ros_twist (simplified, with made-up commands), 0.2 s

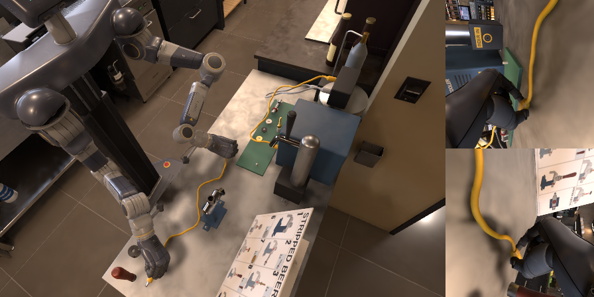R 423 -455 16, -12 -69 -72, 99 -13 -4, 4, tips 15 33 124, 17 59 125, 6 43 72, -10 40 64, -21 39 58. L 496 80 15, 19 67 -72, -95 31 4, 4, tips 15 -32 124, 16 -57 125, 7 -44 69, -10 -40 61, -21 -39 56. Base. Camera 752 -451 893, -28 49 -83, 92 37 -9

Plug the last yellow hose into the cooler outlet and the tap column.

right_twist: {linear: {x: 0.000, y: 0.003, z: 0.007}, angular: {x: 0.00, y: 0.00, z: 0.00}}
right_gripper: {position: 0.000}
right_thumb: {thumb_x: 0.001, thumb_y: 0.021, thumb_z: -0.009}
right_index: {index_x: 0.006, index_y: -0.015, index_z: -0.009}
right_middle: {middle_x: 0.005, middle_y: 0.001, middle_z: -0.010}
right_ring: {ring_x: 0.000, ring_y: 0.000, ring_z: -0.011}
right_little: {little_x: 0.001, little_y: 0.000, little_z: -0.007}
left_twist: {linear: {x: 0.000, y: 0.003, z: 0.008}, angular: {x: 0.00, y: 0.00, z: 0.00}}
left_gripper: {position: 0.000}
left_thumb: {thumb_x: 0.000, thumb_y: 0.000, thumb_z: 0.000}
left_index: {index_x: 0.000, index_y: 0.000, index_z: 0.000}
left_middle: {middle_x: 0.000, middle_y: -0.001, middle_z: -0.013}
left_ring: {ring_x: 0.000, ring_y: 0.001, ring_z: -0.011}
left_little: {little_x: -0.003, little_y: 0.000, little_z: -0.009}
cmd_vel: {linear: {x: 0.000, y: 0.000}, angular: {z: 0.00}}
